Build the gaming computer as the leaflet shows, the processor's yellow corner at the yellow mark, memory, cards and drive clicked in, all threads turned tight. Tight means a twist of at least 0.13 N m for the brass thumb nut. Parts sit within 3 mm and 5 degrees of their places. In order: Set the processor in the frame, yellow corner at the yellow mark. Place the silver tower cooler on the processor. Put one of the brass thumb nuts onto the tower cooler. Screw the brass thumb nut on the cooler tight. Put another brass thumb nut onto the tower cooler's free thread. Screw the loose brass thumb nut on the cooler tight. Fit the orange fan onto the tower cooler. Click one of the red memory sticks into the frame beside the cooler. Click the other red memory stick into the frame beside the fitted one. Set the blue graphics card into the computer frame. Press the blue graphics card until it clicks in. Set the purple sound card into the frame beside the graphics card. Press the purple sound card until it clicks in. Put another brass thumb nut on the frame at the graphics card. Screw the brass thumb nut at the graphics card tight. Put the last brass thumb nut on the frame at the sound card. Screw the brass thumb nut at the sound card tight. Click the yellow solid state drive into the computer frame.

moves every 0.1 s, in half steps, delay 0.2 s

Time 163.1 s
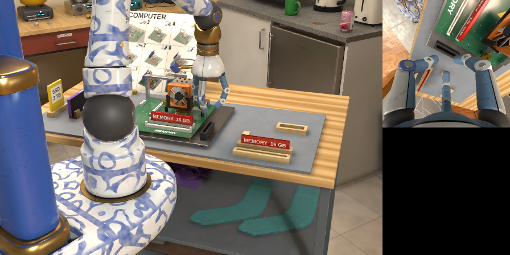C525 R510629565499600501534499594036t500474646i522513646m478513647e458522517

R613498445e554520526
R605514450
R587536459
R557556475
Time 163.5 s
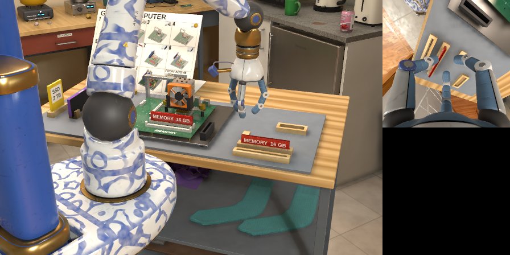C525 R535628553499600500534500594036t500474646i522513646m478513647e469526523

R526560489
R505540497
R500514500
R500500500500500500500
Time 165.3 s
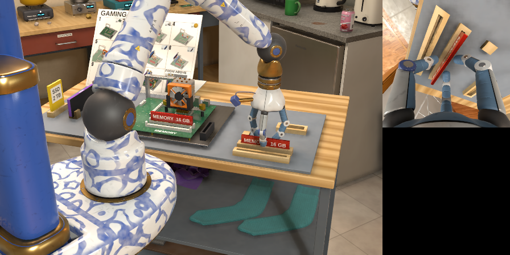C525 R546647549499600500534500594036t500474646i522513646m478513647e483536531

Rt500504500i496498500m504498500
Rt500504500m504498500
Rt500504500i496498500m504498500
Rt500504500i496498500m504497500
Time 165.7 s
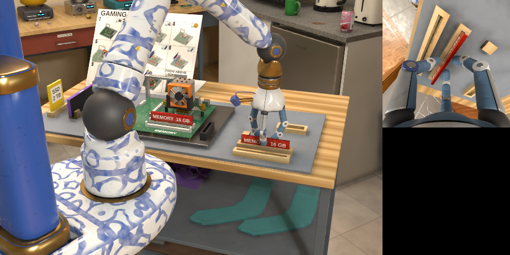C525 R546647549499600500534500594025t500480646i518510646m483510647e483536531

Rt500504500i496498500m504497500
Rt500504500i496498500m505497500
Rt500504501i496498501m505498500
Rt500499500i496498500m505497499
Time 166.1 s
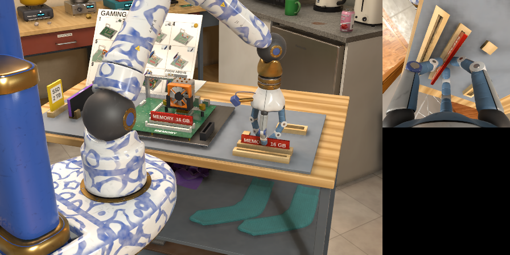C525 R546647549499600500534500594015t500485646i514508646m487507647e483536531

Ri495497500m500499499
Ri495496499
Ri495497500
Rt500506497i493495495m507496496
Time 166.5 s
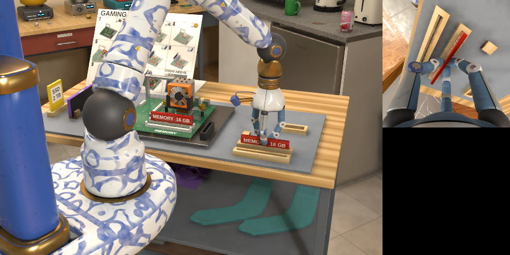C525 R546647549499600500534500594010t500484647i509506647m490506647e483536531

Rt500520489i478487482m524486483
Rt500531479i468480466m534480468
Rt500533477i465479461m535479463
R499500498t500531478
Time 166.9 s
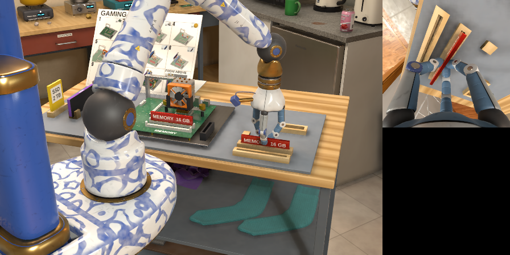C525 R546647549499600500534500594002t500486645i505504645m494504644e483536531

hold
hold
R497472499
R492442502e471478484
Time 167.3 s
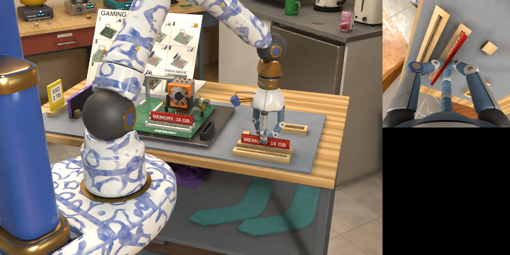C525 R546647549499600500534500594001t500488645i504504645m494505644e483536531

R472426508e453468475
R448430518e443462469
R426450527500500500500e439462466
R411470533e440468468
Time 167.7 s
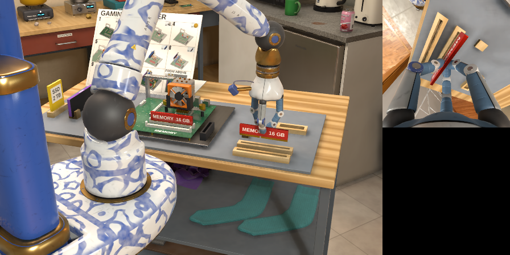C525 R544637549499600500534500594001t500488645i504504645m494504644e478532528

R405484534
R405488534
R405488534
R405488534
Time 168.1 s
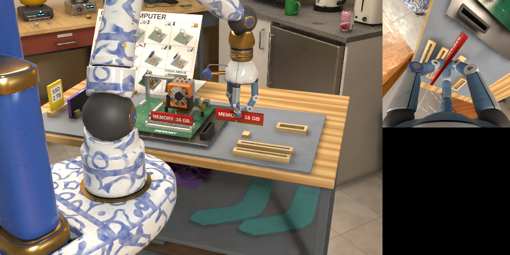C525 R526629556500600500534500594001t500488645i504504645m494504644e465525521

R405488534
R402488533
R402488533500500500500
R407490533
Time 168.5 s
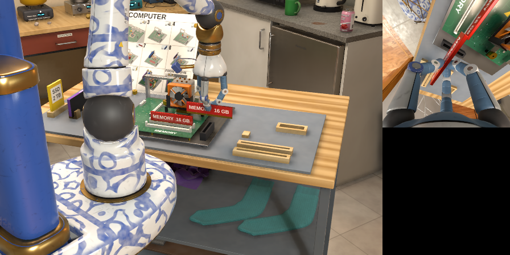C525 R505627563500600500534500594001t500488645i504504645m494504644e458521513

R411508533
R422530527
R448550518e476512535
R475556509e481514541
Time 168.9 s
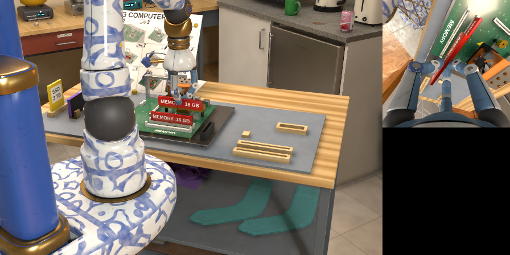C525 R483627570500600500534500594001t500488645i504504645m494504644e452520510

R494540501
hold
hold
R500498500
